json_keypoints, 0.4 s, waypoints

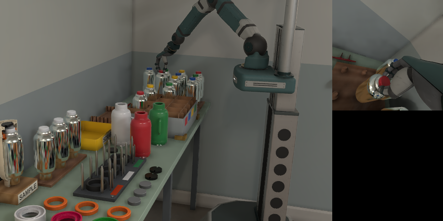R 557 -432 205, 2 -1 -100, 74 -68 2, 27, tips 15 24 124, 24 66 125, 7 67 125. Base. Camera 312 2149 689, 8 -96 -27, -100 -9 4
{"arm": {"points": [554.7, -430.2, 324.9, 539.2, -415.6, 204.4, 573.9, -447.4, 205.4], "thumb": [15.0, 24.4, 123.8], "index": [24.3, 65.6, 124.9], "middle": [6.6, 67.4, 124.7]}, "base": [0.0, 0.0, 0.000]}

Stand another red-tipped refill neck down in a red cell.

{"arm": {"points": [553.2, -406.4, 463.0, 542.6, -397.0, 342.7, 566.9, -418.2, 343.3], "thumb": [16.3, 41.3, 119.4], "index": [22.9, 57.7, 122.6], "middle": [6.3, 60.3, 122.2]}}
